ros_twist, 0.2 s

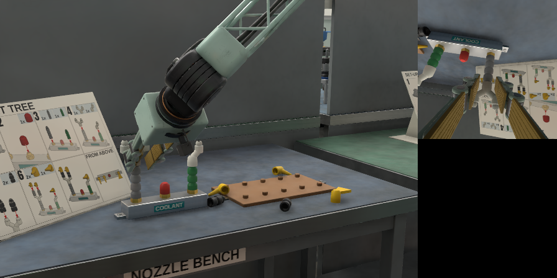R 464 989 943, 79 1 -62, -1 100 0, 37. Base. Camera -731 1467 1263, 86 -47 -21, -48 -88 1

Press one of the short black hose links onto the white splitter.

twist: {linear: {x: -0.100, y: -0.060, z: 0.063}, angular: {x: 0.10, y: 0.26, z: -0.08}}
gripper: {position: 0.037}
cmd_vel: {linear: {x: 0.000, y: 0.000}, angular: {z: 0.00}}
